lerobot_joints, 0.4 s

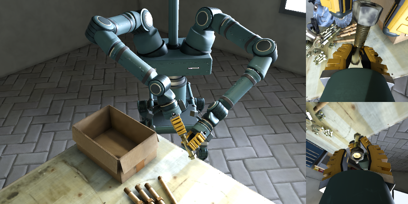R joints 24 65 43 96 97 -32 -38, 636 -28 189, 32 38 -87, -92 -10 -39, 46. L joints 36 83 42 93 136 12 101, 659 5 121, 59 -69 -41, -79 -40 -47, 16. Torso joints 57. Camera 1517 -141 933, -82 1 -57, 3 100 -3
{"right_j1.pos": 24.5, "right_j2.pos": 65.2, "right_j3.pos": 42.9, "right_j4.pos": 96.1, "right_j5.pos": 96.7, "right_j6.pos": -31.7, "right_j7.pos": -37.5, "right_grip.pos": 53, "left_j1.pos": 36.0, "left_j2.pos": 83.0, "left_j3.pos": 41.5, "left_j4.pos": 93.0, "left_j5.pos": 135.8, "left_j6.pos": 12.4, "left_j7.pos": 100.9, "left_grip.pos": 19, "t1.pos": 57.2}

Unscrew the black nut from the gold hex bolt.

{"right_j1.pos": 21.9, "right_j2.pos": 63.1, "right_j3.pos": 38.8, "right_j4.pos": 96.0, "right_j5.pos": 100.8, "right_j6.pos": -28.7, "right_j7.pos": 12.9, "right_grip.pos": 51, "left_j1.pos": 36.1, "left_j2.pos": 82.9, "left_j3.pos": 41.5, "left_j4.pos": 93.1, "left_j5.pos": 135.8, "left_j6.pos": 12.4, "left_j7.pos": 100.9, "left_grip.pos": 8, "t1.pos": 57.3}
